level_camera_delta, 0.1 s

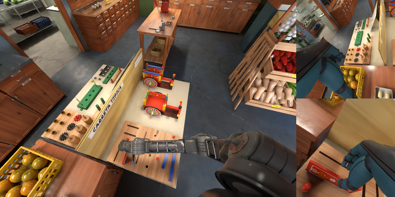R -155 841 152, 0 100 -1, -95 0 33, 31, tips 16 24 125, 24 70 126, 6 70 125, -10 40 66. L -463 264 -193, 0 100 0, 33 0 -94, 96, tips 15 12 123, 21 -106 124, 4 -106 125, -13 -107 122. Base. Head -48 55. Camera 1806, 0 81 58, 100 0 0

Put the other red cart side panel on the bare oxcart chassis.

R498508497500498500500t500500500i500500500m500501500r500500500 L500500500500500500500 B500500500
